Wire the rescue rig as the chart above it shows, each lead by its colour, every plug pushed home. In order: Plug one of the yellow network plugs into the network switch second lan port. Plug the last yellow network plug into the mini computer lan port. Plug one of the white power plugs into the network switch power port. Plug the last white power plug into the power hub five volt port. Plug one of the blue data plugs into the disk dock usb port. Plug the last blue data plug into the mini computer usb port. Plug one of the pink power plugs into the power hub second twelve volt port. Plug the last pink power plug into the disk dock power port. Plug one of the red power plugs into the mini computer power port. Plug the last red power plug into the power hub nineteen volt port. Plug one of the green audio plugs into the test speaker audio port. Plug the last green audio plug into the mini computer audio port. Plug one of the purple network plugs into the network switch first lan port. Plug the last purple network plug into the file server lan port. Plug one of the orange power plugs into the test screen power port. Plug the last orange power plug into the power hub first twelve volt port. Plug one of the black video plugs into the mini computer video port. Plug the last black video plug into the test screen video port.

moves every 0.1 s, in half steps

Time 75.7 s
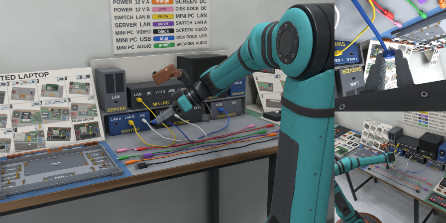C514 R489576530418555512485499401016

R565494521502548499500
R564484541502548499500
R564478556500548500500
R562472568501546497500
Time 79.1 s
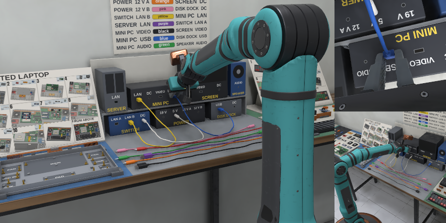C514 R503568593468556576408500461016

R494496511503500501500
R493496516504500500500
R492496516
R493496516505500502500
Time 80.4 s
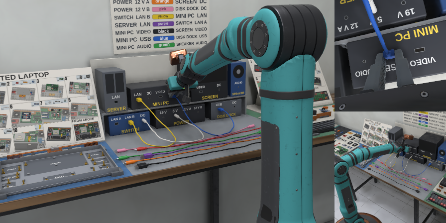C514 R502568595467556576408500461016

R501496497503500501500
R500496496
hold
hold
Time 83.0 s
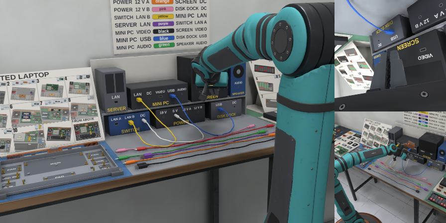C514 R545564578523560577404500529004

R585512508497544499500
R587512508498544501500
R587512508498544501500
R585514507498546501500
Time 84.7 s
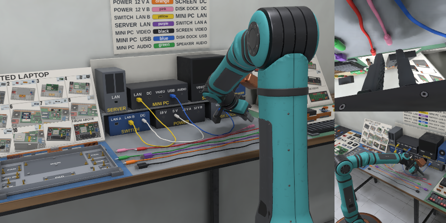C514 R578592582563563546441500581020

R502502499503502497500
R503510503506504493500
R504520505508504488500
R507528506508504488500
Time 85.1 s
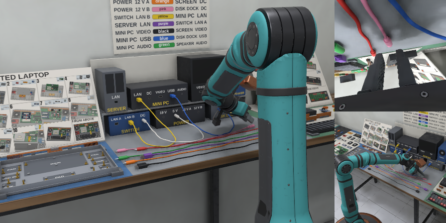C514 R578594583566559547442500582020

R508530503
R508526503503502497500
R505516502
hold
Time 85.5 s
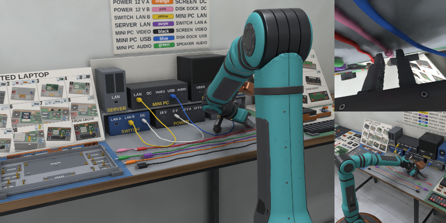C514 R580599584569556547443500582020

hold
R499496498500500500480
hold
hold
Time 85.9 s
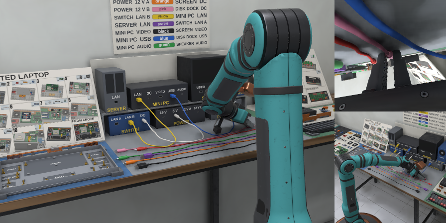C514 R580600584569556547443500583011

hold
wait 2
R500482496
R500462496
R498430496
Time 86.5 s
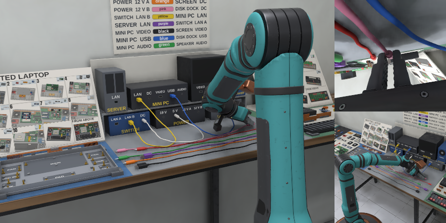C514 R580596584568556547443500583010

R499404498
R497384499502498499500
R493380499502492499500
R480402498502480499500
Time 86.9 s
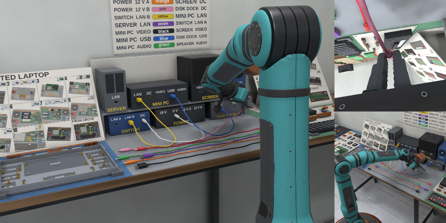C514 R579577584567556549441500581010

R468428496500466500500
R459458495500458500500
R457474494502454499500
R455486495502452499500
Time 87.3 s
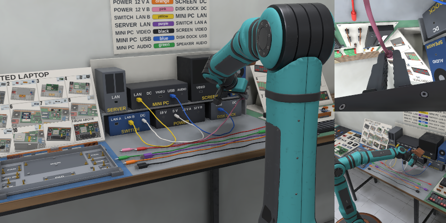C514 R572569583553555564423500564010

R455488495502452499500
R455488495501452502500
R455488495501452502500
R455488495501452502500
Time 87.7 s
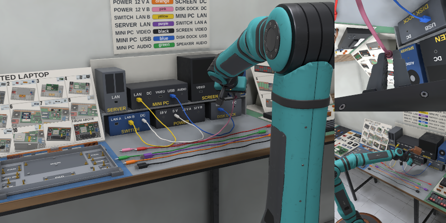C514 R564568583532555577408500539010

R454488493500454500500
R455490495500454500500
R458490493500456500500
R461490494501458502500
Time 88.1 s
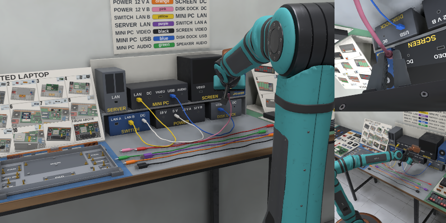C514 R556566582510556583401501512010

R463490494501462502500
R465490495500464500500
R465488495500464500500
R464488495500462500500
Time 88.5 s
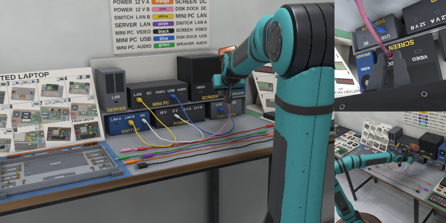C514 R550565581492556583401501490010

R460492497500458500500
R455498501500456500500
R453522517501462502500
R453552539501472502500
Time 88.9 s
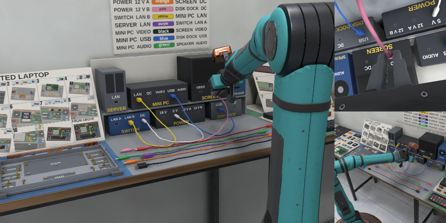C514 R542566583472556578406500466010

R459580558501484502500
R466592566500492500500
R471586566
R473574565
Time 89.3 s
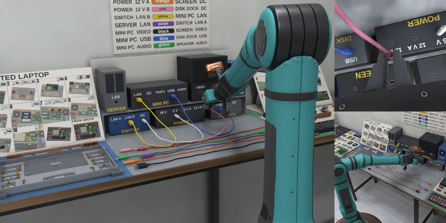C514 R536582595468556576408500461010

R474554558
R480536547
R488518529
hold
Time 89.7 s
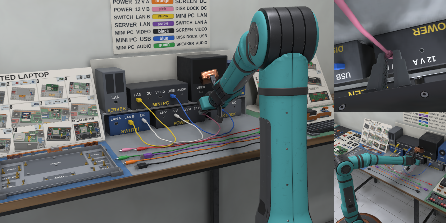C514 R533589603468556576408500461010

R496498502
hold
hold
R498498501
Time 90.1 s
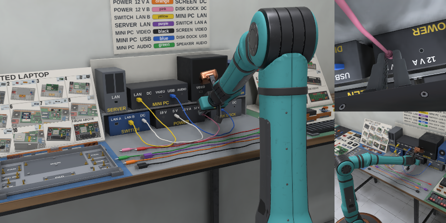C514 R532589603468556577408500461010

R497498503
R495498509
R494496511
R493496514
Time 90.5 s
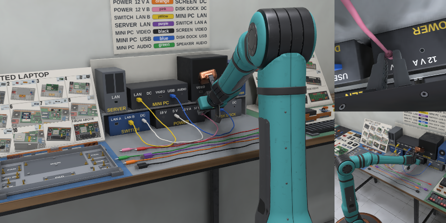C514 R531589605468556576408500461010

R493496514
R492496516503500501500
R492496518505500502500
R492496518
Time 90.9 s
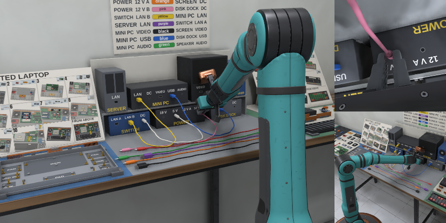C514 R531589606468556576408500461010

hold
hold
hold
R494496511
hold
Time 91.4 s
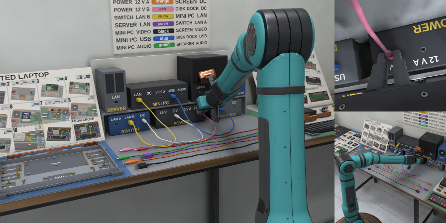C514 R531589606467555577408500461010

R495496513
R494496511
R497496503
R501496497502500499500
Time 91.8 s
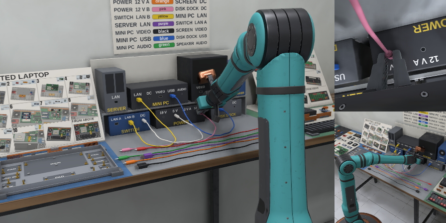C514 R531589606468555577408500461010

R500496496
R500496496500500500500
hold
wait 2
R500496496500500500510
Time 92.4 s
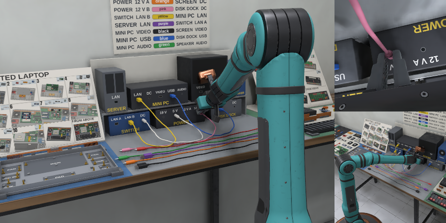C514 R531589606468555577408500461010

hold
hold
R499498498
hold
hold
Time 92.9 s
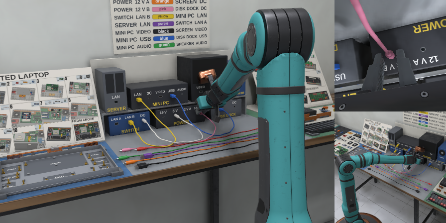C514 R531589606468556577408500461020

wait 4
R498496496
hold
hold
hold
R504486488
R508472477
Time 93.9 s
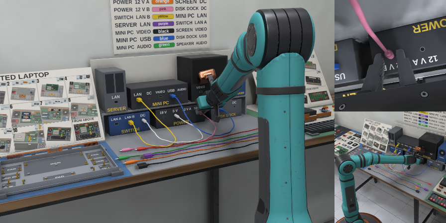C514 R531589606468556577408500461020

R518446454
R524426436
R530408419
R529404413500498500486
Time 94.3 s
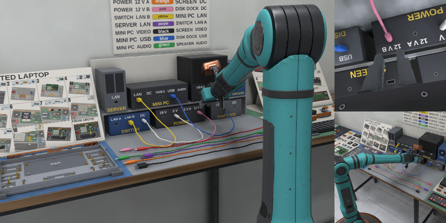C514 R535577596468555577408500461020

R519408408500492500500
R503420406497484499500
R471450413497472499500
R442480422497462499500
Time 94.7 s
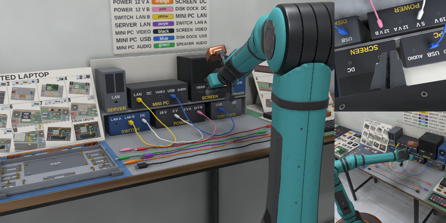C514 R536563580461556573412500453003

R425502433497456499500
R419508438497454499500
R417510439497452499500
R415510440497452499500
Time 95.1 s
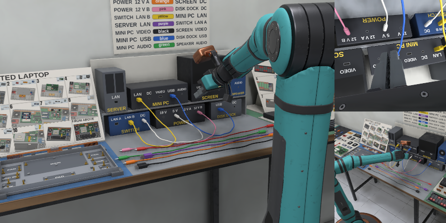C514 R523564568444558560427501431003

R413510440497452499500
R411510441497452499500
R409510442497452499500
R410510444499452498500
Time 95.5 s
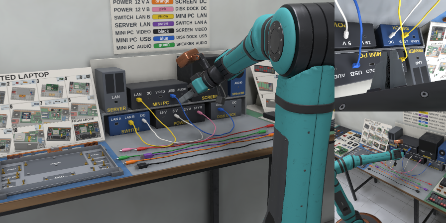C514 R507566558430559541450500413003

R408510445499452498500
R408510445499452498500
R408508445497452499500
R408508445497450499500
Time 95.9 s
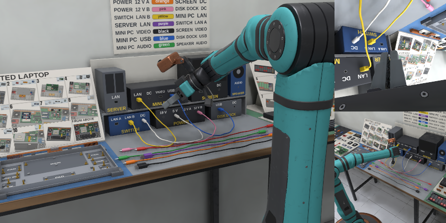C514 R492568548423561519477501403003

R408508445497450499500
R408510445499452498500
R409508442499452498500
R410514444499454498500
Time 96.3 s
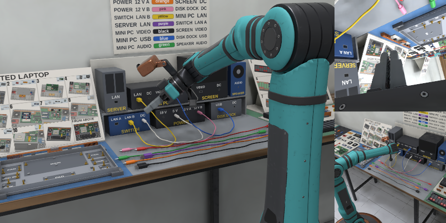C514 R476570538422562496506501400003

R419536449499456498500
R431560457500460500500
R454586471500472500500
R474596485500482500500
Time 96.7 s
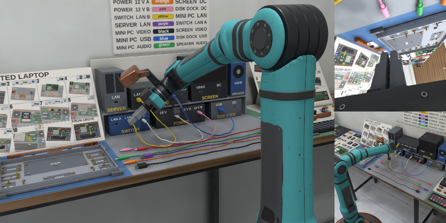C514 R463579530426563477530500405003

R493584494
R499560498500496500517
R501532497
hold
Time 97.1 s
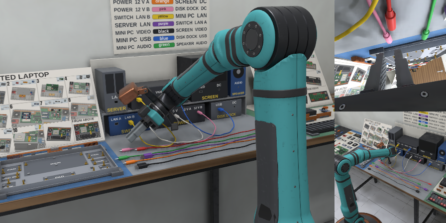C514 R462592529427563474533500406020

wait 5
R502498499
hold
hold
hold
R498504501498498505500
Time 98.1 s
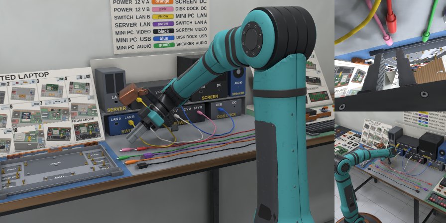C514 R462593529427563474533500406020

R496512500497498510500
R493522499495498513500
R492528497495498513500
R490530496
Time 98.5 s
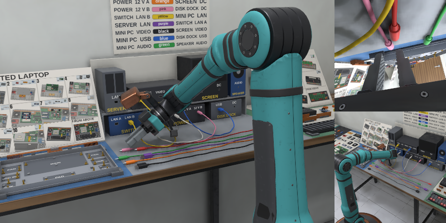C514 R461596529423558472534500406020

R491526495500498504500
R493516494
hold
hold
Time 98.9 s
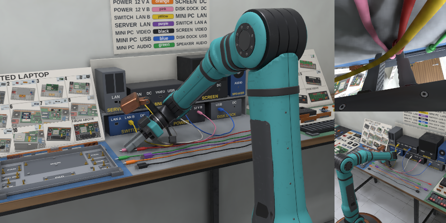C514 R460600529423557471535500406020

R500500500499500503480
hold
hold
R499498498
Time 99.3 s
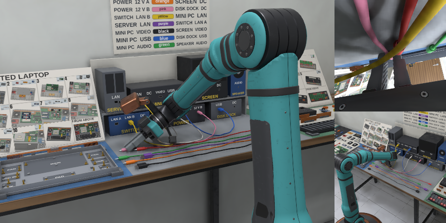C514 R460600529423557471535500406011

hold
hold
R499484498
R499464498
R499432498
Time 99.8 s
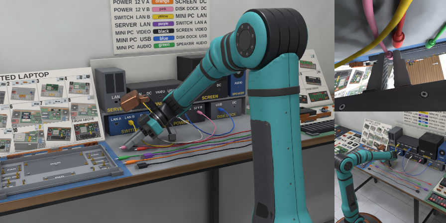C514 R460596529422556471535500406011

R503406497500502500500
R514388497500504500500
R530392494500508500500
R565426491500518500500
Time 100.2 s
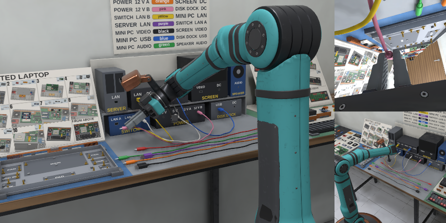C514 R463578529421556473532500405011

R598466486500530500500
R621498483500536500500
R628512487502538499500
R630516497502540499500
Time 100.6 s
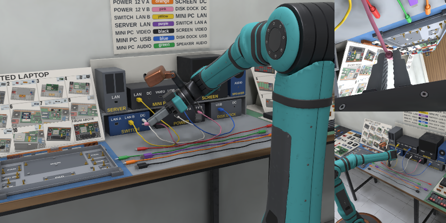C514 R484577527417555491511500401011

R632512507502540499500
R632506522499542498500
R630500538499542498500
R625494553499542498500
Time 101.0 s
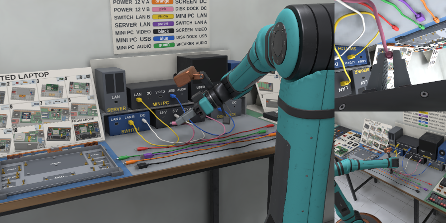C514 R507578531417555512486500401011

R621488565501540497500
R618484573501540497500
R618482577501540497500
R617482580502540499500
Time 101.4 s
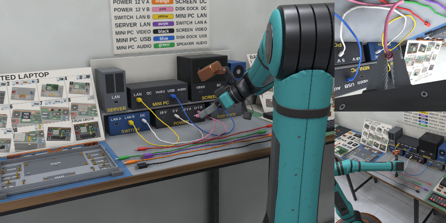C514 R528576544423556531463500407011

R617480580502540499500
R617480580502540499500
R617480580500540500500
R617480580500540500500
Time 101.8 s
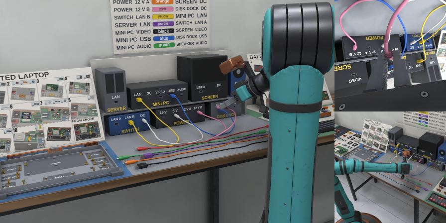C514 R549572559432555548442499419011

R618480582499540498500
R613478586501542497500
R609476592501542497500
R598474598502542499500
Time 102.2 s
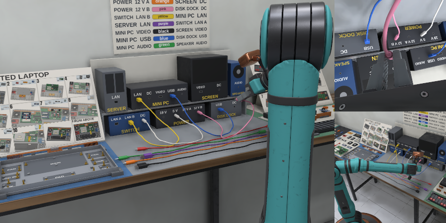C514 R568569575446556563423499436011

R589472606502542499500
R575476614502542499500
R561488618502540499500
R535520611502530499500
